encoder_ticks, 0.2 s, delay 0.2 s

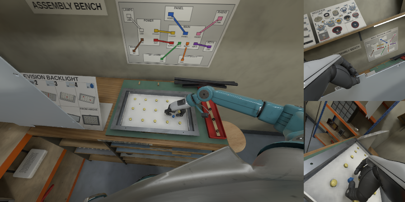R joints 21 60 -41 102 87 -45 -50, 395 -258 42, 5 7 -100, 41 91 8, 13, tips 17 27 106, 18 67 108, 6 43 73. L joints 86 56 -17 90 96 -107 22, 433 337 561, -1 -42 -91, -93 34 -15, 0, tips 14 -42 124, 20 -53 125, 3 -54 125. Torso joints 383. Base. Head -20 52. Camera 115 -26 612, 58 -21 -79, -34 -94 0
2283,2726,1576,3209,3038,1540,1476,13,17,27,106,18,67,108,6,43,73,3024,2690,1860,3071,3138,833,2298,0,14,-42,124,20,-53,125,3,-54,125,383,0,0,2048,1821,2639

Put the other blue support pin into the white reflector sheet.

2325,2778,1631,3170,3152,1453,1409,13,17,27,106,18,66,108,7,44,74,3027,2689,1859,3070,3137,833,2298,0,18,-67,112,19,-33,115,4,-47,121,383,0,0,2048,1823,2638
